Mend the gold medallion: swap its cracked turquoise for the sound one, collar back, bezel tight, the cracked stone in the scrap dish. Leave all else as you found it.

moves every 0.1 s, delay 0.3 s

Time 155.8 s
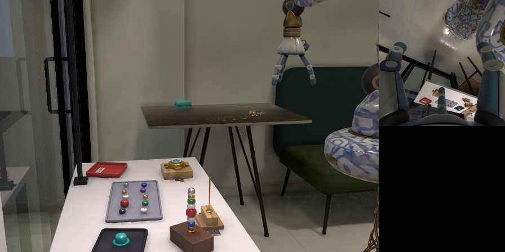C513 R590536582500600500516500401142t500418647i571541647m429541647e653448538

hold
B502501500
B507503500
B514506500
B521510500
B528513500
B533515500
B538517500
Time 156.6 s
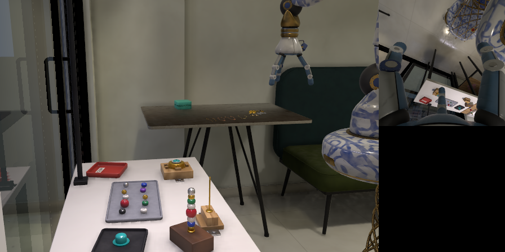C513 R586536580500600500516500401142t500418647i571541647m429541647e650448536

B542519500
B546520500
B548521500
B549522500
B549522500
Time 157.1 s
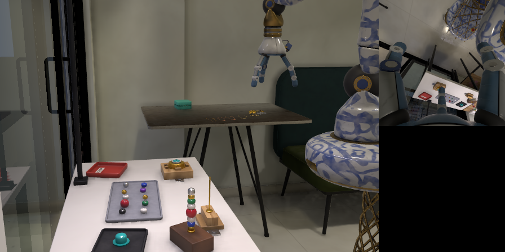C513 R568536567500600500516500401142t500418647i571541647m429541647e633448525

B548522499
B546521499
B543519500
B539517500
B534515500
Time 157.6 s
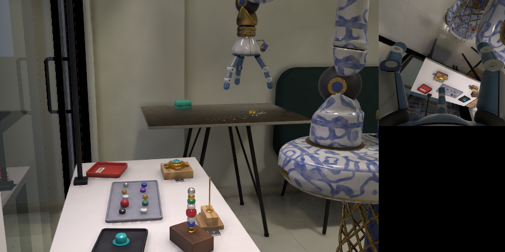C513 R544537552500600500516500401142t500418647i571541647m429541647e609448509

B528513500
B523511500
B516507500
B509504500
hold
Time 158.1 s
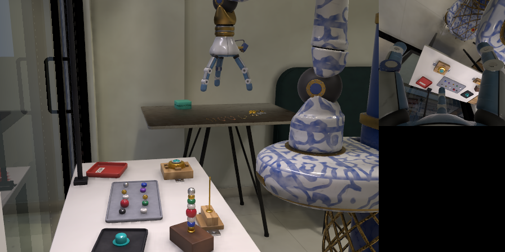C513 R526537540500600500516500401142t500418647i571541647m429541647e590448497

hold
hold
hold
hold
hold
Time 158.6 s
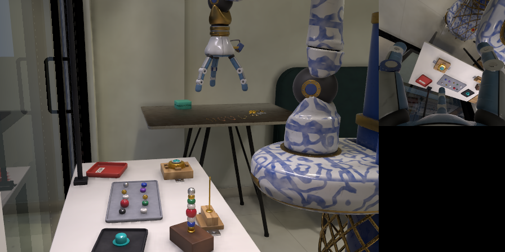C513 R523536538500600500516500401142t500418647i571541647m429541647e586448494

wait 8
R499501499500505500500t500505500i496498500m504498500
R497503498500512500500t500510500i491495500m509495500
R495505496500523500500t500512500i490494500m510494500
R493506494500534500500t500510500i491495500m509495500
R490506492500542500500t500507500i491495500m509495500
R488507491500547500500t500506500i491495500m509495500
